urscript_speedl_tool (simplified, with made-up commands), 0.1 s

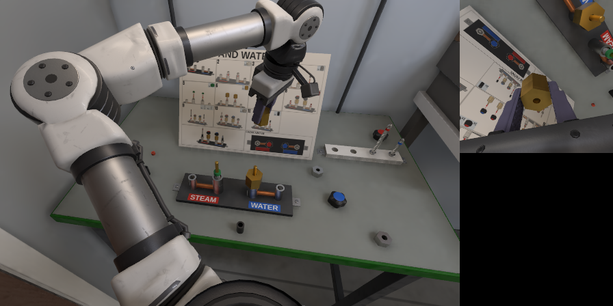R 79 332 458, -15 98 14, -63 1 -78, 36. Base. Head 8 46. Camera 515, 0 72 70, 100 0 0

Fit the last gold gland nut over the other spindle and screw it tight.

speedl(in_tool([-0.042, 0.227, -0.003, -0.09, 0.01, -0.40]), a=5)
rq_move(189)
set_base([0.000, 0.000, 0.00])
set_head([0.00, 0.00])
